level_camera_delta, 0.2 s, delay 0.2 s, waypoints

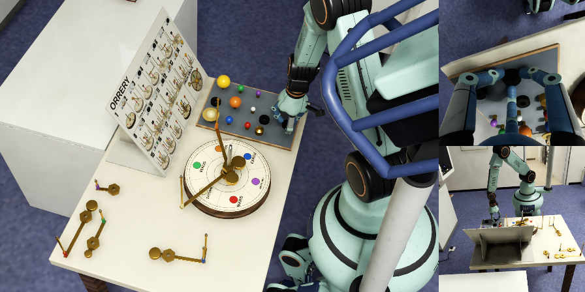R 269 1241 968, 0 100 0, -90 0 -44, 29, tips 0 -23 145, 19 11 145, -20 11 145. Base. Camera 1265, 4 82 58, 100 -4 0

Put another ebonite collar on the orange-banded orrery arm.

R500501500500500499485t500507498i492495497m508496497 B499500500
